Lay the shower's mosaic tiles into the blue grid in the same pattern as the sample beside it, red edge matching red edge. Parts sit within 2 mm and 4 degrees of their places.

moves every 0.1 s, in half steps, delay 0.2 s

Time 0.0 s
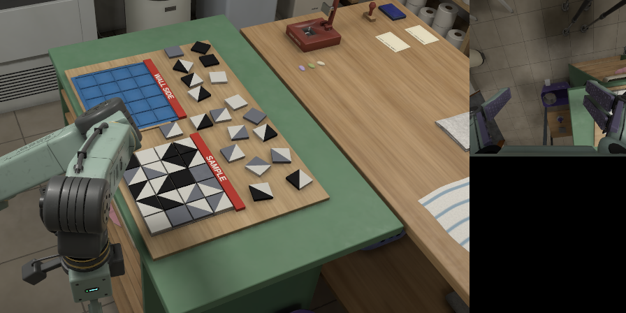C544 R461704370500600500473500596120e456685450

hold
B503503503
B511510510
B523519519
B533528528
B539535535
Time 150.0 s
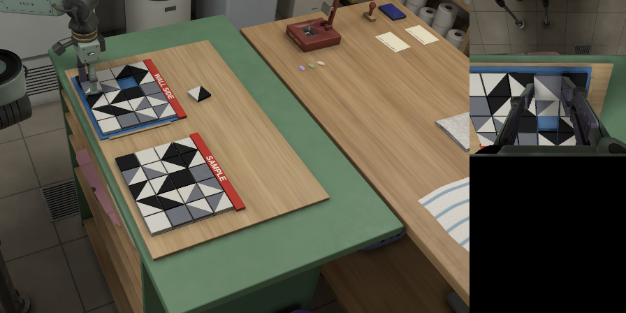C544 R421758576500600500456500590047e332709586

hold
R500506500
R500512500
R500512500
R500508500
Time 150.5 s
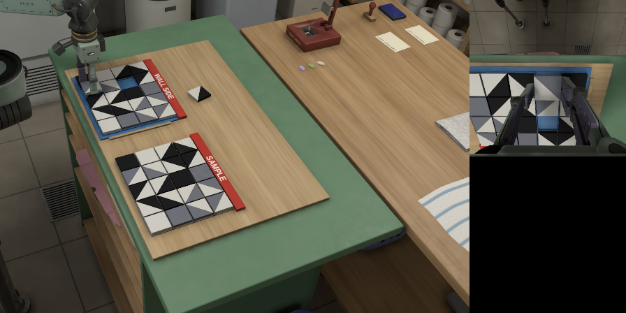C544 R421759576500600500456500590047e332710586

R500504500
R500504500501500498510
R502502501500500500509
hold
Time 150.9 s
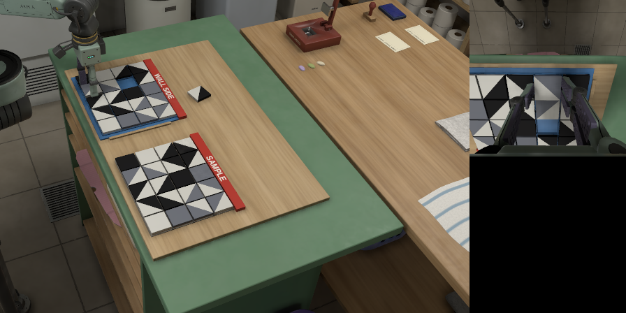C544 R421760576500600500456500590047e331711586

hold
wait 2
R498498499
R498488499
R503478500
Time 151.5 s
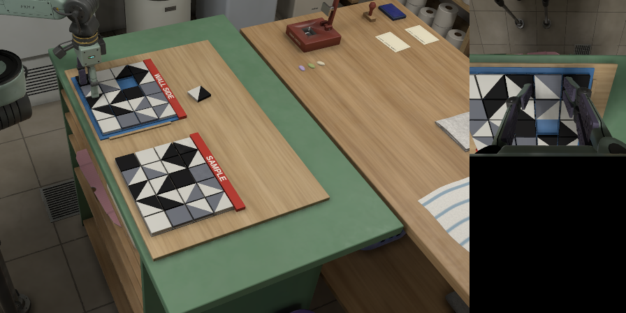C544 R421761577500600500456500590056e332711587

R516474503501498498500
R532478502
R554484503500496500500e554470526
R576488505500492500500e576466534
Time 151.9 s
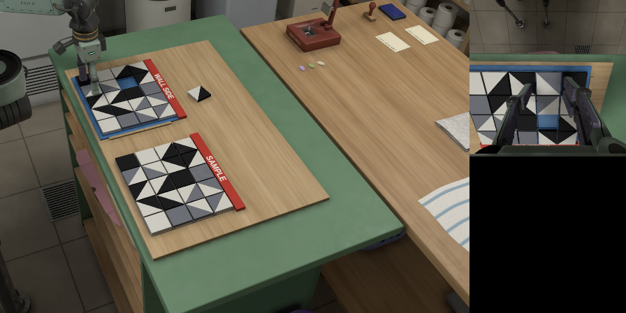C544 R423756577500600500455500589056e335708588

R592494508500490500500e593472537
R600498507500492500500e601476534
R604498505500492500500e604476528
R604498505501490498500
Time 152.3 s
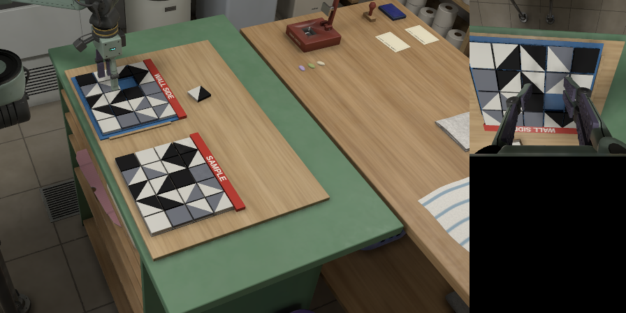C544 R439754578499600500451500587056e354701596

R605500508500490497500
R605502508500490497500
R606504506501490498500e600492504
R606506506501490498500e601492497
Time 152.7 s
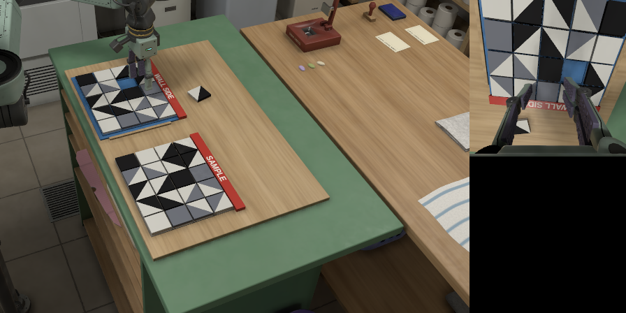C544 R461754579499600499445500583056e376699599

R600510507501490498500e595502495
R593516506501492498500e586510493
R580518506501492498500e574512491
R561518504e553512492
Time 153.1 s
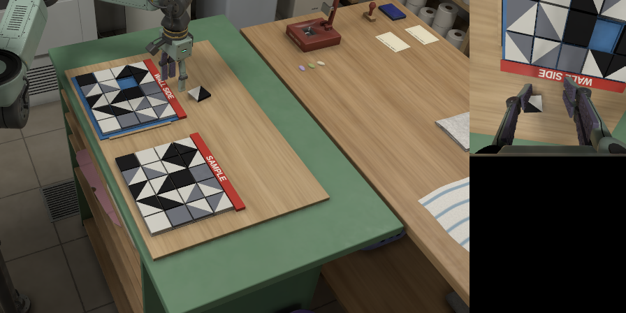C544 R483755581499600500439500579056e397699598

R537514505501496498500
R520510504
R510504500
hold
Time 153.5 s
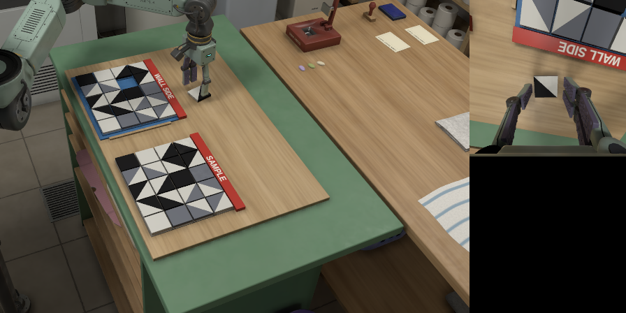C544 R495759581499600500436499577056e406701597

hold
hold
hold
R500510500
R498520499
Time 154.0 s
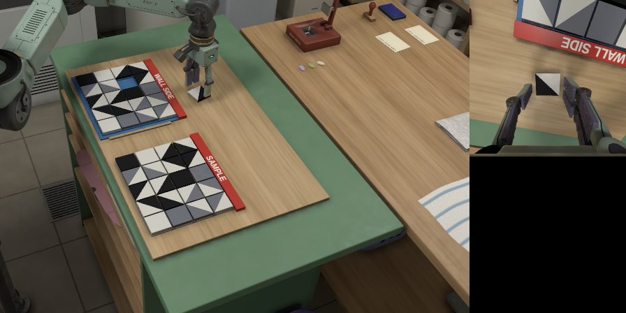C544 R495759581500600500436500577056e407701597

R498520499
R500514500
hold
R500502500
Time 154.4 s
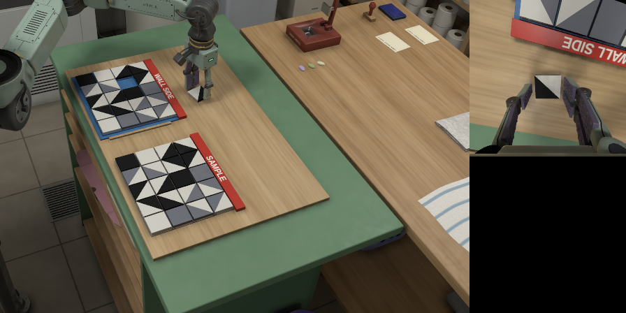C544 R495762581500600500436500577056e406703597

R500500500498500499488
hold
hold
hold
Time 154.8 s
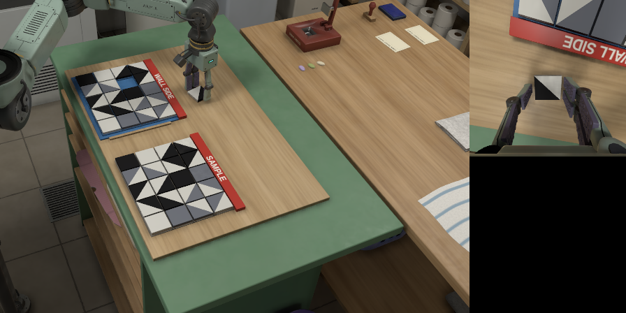C544 R495763581500600500436500577056e406704598

hold
hold
hold
hold
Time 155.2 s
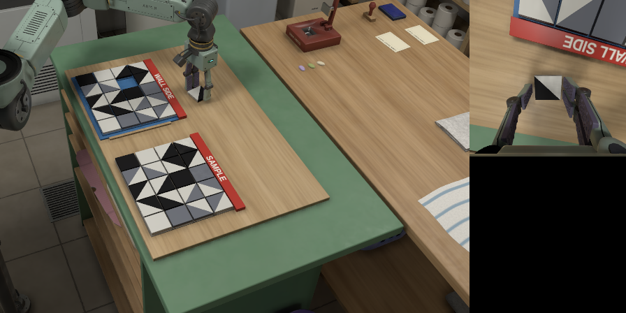C544 R495763581500600500436500577050e406704598

R500500500500500500494
hold
hold
hold
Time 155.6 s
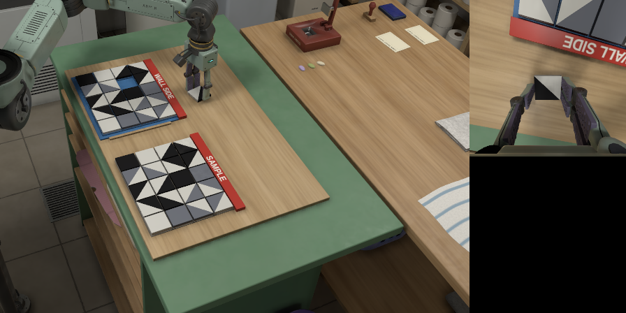C544 R495763581500600500436500577047e406703598

R500498500
R500486500
R499474502
R493466502500496500500
R486468501500490500500e485476496
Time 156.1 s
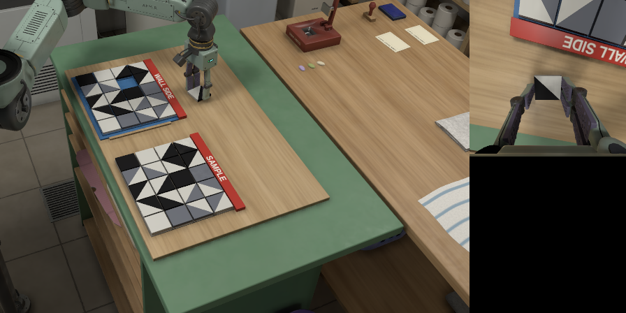C544 R495761581500600500436500577047e406702597

R472476503502480501500
R463482504502474501500
R457488506500468500500
R452494505497464500500
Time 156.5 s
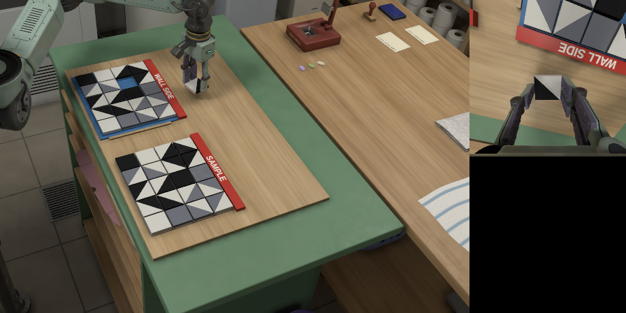C544 R491755582500600501428500570047e401698597

R451498506499462502500e452500508
R451500506499464502500e454516512
R450500508500464500500
R450500508500462500500
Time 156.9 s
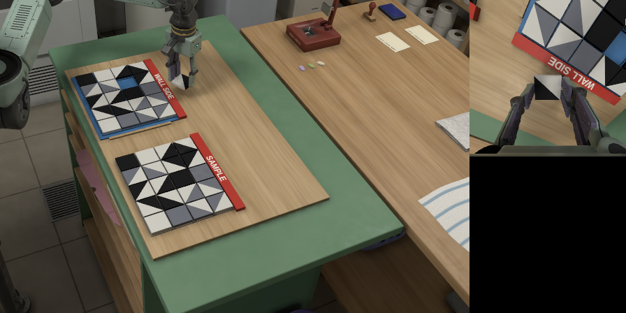C544 R481754583500600500413500549047e391698599

R451500506500462500500
R449500505499462502500
R448500507499464502500
R451500506499464502500e450504498
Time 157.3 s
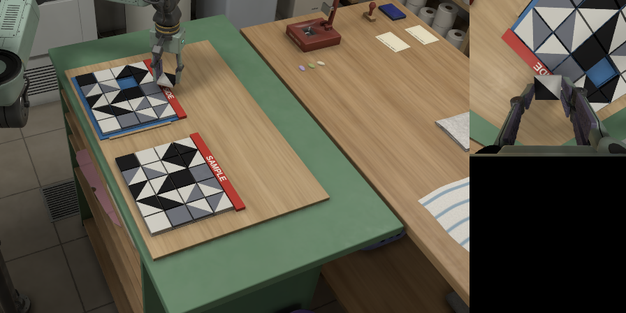C544 R470754584501600500403501523047e380697599

R451500506500464500500e455518502
R451500506500464500500e452516499
R451500506499464502500e452500492
R451500506499464502500
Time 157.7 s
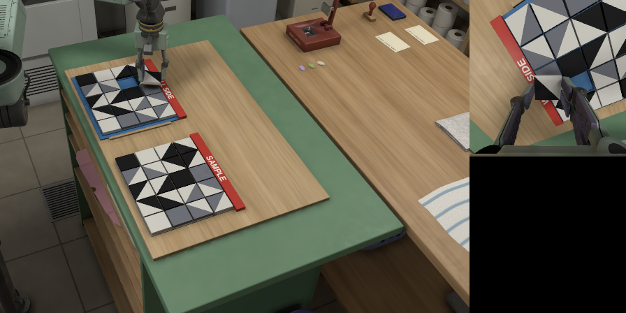C544 R460754586501600500400501496047e369699599

R454504506500464500500
R457510506500466500500
R462514505499472502500
R471516504499480502500
